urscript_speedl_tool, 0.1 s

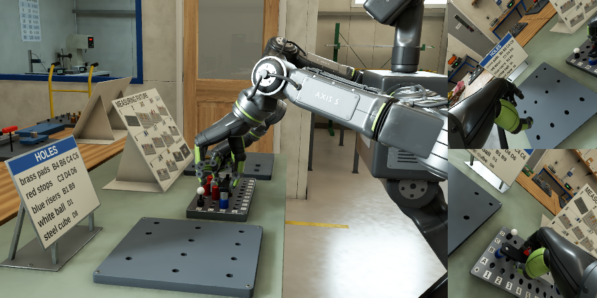R 10 339 1096, -1 100 0, -99 -1 15, 12, tips 16 26 124, 16 62 126, 7 45 63, -10 43 56, -22 41 51. L -6 243 796, 0 100 0, 95 0 -32, 28, tips 15 -17 124, 15 -77 125, 6 -43 75, -10 -40 66, -22 -39 60. Base. Camera 399, 0 22 97, 100 -2 0

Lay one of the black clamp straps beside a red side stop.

speedl(in_tool([-0.005, -0.003, -0.042, 0.00, 0.00, 0.00]), a=5) # right
rq_move(205) # right
set_thumb([-0.001, -0.038, -0.003]) # right
set_index([-0.001, 0.053, -0.003]) # right
set_middle([0.000, 0.000, 0.010]) # right
set_ring([0.001, -0.003, 0.012]) # right
set_little([0.000, 0.000, 0.000]) # right
speedl(in_tool([0.000, 0.000, 0.000, 0.00, 0.00, 0.00]), a=5) # left
rq_move(180) # left
set_thumb([0.000, 0.000, 0.000]) # left
set_index([0.000, 0.000, 0.000]) # left
set_middle([0.000, 0.000, 0.000]) # left
set_ring([0.000, 0.000, 0.000]) # left
set_little([0.000, 0.000, 0.000]) # left
set_base([0.000, 0.000, 0.00])
